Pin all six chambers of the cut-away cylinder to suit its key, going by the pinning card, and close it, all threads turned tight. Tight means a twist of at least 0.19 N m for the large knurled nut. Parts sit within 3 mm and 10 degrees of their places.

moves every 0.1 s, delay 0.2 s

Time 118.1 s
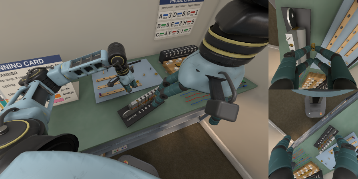C551 R532552280500600500406500534111t519434631i519566631m481566631r481434631e601512252 L495603338517598514438499578007t518511631i519488631m481493628r481507629e416568313 E520550

L531511484500512500500
L518515490
L507513495500504499500
hold
hold
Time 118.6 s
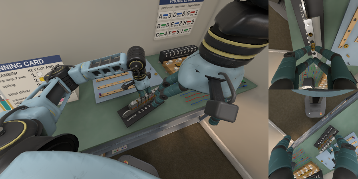C551 R532552280500600500406500534111t519434631i519566631m481566631r481434631e600512252 L514603330519598510457499590007t518511631i519488631m481493628r481507629e430570318 E520550

hold
hold
hold
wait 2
L499500499
hold
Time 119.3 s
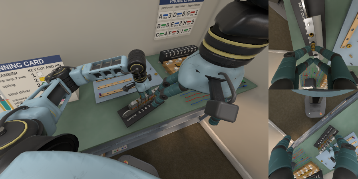C551 R532552280500600500406500534111t519434631i519566631m481566631r481434631e601512252 L515606329520597509459500591007t518511631i519488631m481493628r481507629e430571318 E520550

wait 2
L500501499
L500502499
L500504499
L500505499
L500507499
L500509499
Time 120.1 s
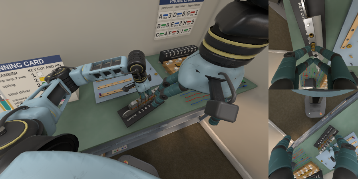C551 R532552280500600500406500534111t519434631i519566631m481566631r481434631e601512252 L515607329520597509459500591007t518511631i519488631m481493628r481507629e430571318 E520550

hold
L500504499
hold
hold
hold
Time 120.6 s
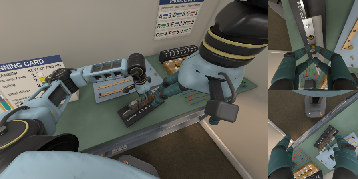C551 R532552280500600500406500534111t519434631i519566631m481566631r481434631e601512252 L515609329520597509459500591007t518511631i519488631m481493628r481507629e430572317 E520550

Lt500496499i500508497
Lt500499500i500503499r500499500
Lt500501500i500499500m500499500r500501500
Lt500503499i500496500m500496500r500503500
Lt500505499i500495500m500494500r500506500
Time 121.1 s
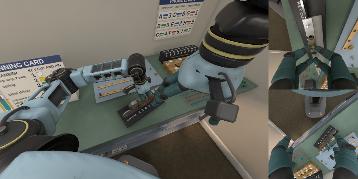C551 R532552280500600500406500534111t519434631i519566631m481566631r481434631e601512252 L515610329520597509459500591008t518512631i519488631m481493628r481507629e429573317 E520550

Lt500506500i500494500m500493502r500508502
Li500496500m500493502r500508502
Lm500494502
Lr500504501
Lm500497501
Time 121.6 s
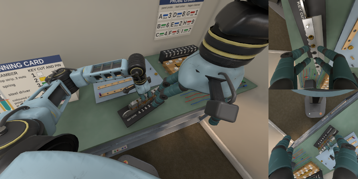C551 R532552280500600500406500534111t519434631i519566631m481566631r481434631e601512252 L515610329520597509459500591021t518519631i519481631m481485630r481516630e429572317 E520550

L500499499
L500494499
L500487499
L500480499
L500475499
L500476498
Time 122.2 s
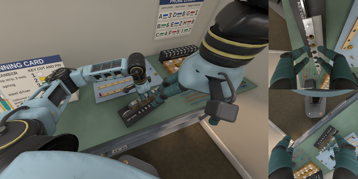C551 R532552280500600500406500534111t519434631i519566631m481566631r481434631e601512252 L515608329520597509459500591022t518519631i519481631m481481631r481518631e430572318 E520550

L500480498
L499487499
hold
hold
L500498499
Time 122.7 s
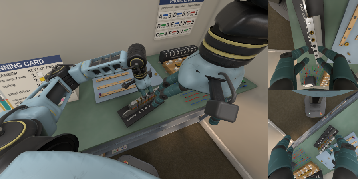C551 R532552280500600500406500534111t519434631i519566631m481566631r481434631e601512252 L515600329520597509459500591022t518519631i519481631m481481631r481518631e431569319 E520550

hold
hold
B500500499
B500499490
B500496473
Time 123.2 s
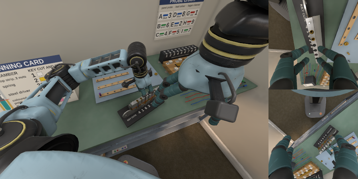C551 R532552280500600500406500534111t519434631i519566631m481566631r481434631e601512252 L515599329520597509459500591022t518519631i519481631m481481631r481518631e431569319 E520550

B500493455
B500492443
B500491437
B500492439
B501493449
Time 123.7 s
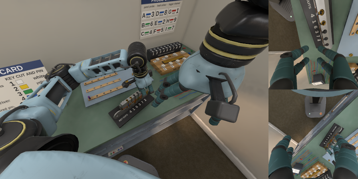C551 R530550276500600500406500534111t519434631i519566631m481566631r481434631e600510248 L513597324520597509459500591022t518519631i519481631m481481631r481518631e430566314 E520550

B501495464
B500498482
B501500487
B504502476
B508504458
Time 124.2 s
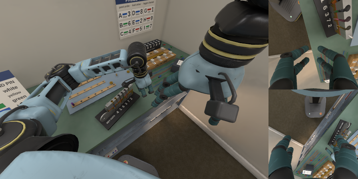C550 R532554281500600500406500535111t519434631i519566631m481566631r481434631e600514251 L516601329520598509460500592022t518519631i519481631m481481631r481518631e431570321 E520550

B510506445
B511506439
B510505440
L499499497500500500500 B509504448
L499499497 B506503462
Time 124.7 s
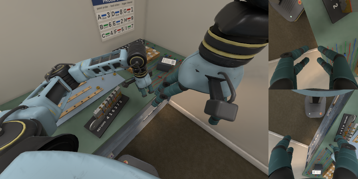C550 R533550281500600500407500536111t519434631i519566631m481566631r481434631e601510252 L517597330520597509461500592022t518519631i519481631m481481631r481518631e431566319 E520550

B503502481
hold
hold
hold
hold
